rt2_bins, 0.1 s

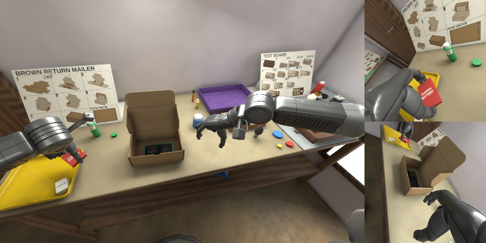R 422 -213 117, 0 0 -100, 71 70 0, 74, tips 15 2 124, 24 91 126, 6 91 125, -10 40 66, -22 39 59. L 487 303 85, 0 0 -100, -69 -73 -1, 67, tips 16 -6 124, 24 -89 125, 7 -88 125, -10 -43 56, -22 -42 51. Base. Camera 115 -20 541, 70 -18 -69, -23 -97 2

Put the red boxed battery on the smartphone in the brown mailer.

0 128 128 128 128 128 128 57 128 128 128 128 128 128 128 128 128 128 128 128 128 128 128 122 115 130 128 128 114 116 127 128 128 128 128 128 128 128 128 128 128 128 128 128 128 128 128 128
